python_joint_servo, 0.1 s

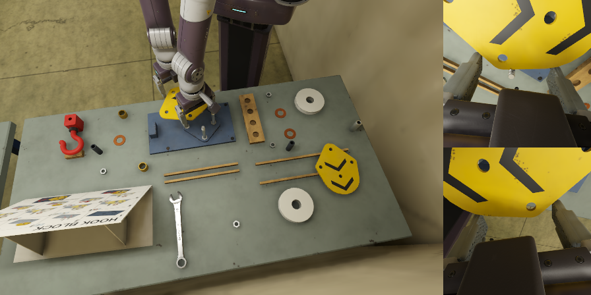R joints -23 36 34 104 -5 9 -30, 352 -71 126, -3 -2 -100, 85 -53 -1, 94. L joints -22 41 32 87 -3 19 -98, 426 47 126, 1 1 -100, -85 53 0, 94. Torso joints 888. Base. Camera 775 289 816, -36 -16 -92, -40 92 0
right.servo_j([-0.395, 0.620, 0.589, 1.812, -0.084, 0.153, -0.531])
right.gripper.move(0.094)
left.servo_j([-0.380, 0.716, 0.562, 1.523, -0.046, 0.336, -1.706])
left.gripper.move(0.094)
torso.move(0.888)
base.move(0.000, 0.000, 0.000)

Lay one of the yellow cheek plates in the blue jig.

right.servo_j([-0.456, 0.627, 0.575, 1.805, 0.023, 0.136, -0.493])
left.servo_j([-0.347, 0.714, 0.565, 1.525, 0.009, 0.327, -1.882])
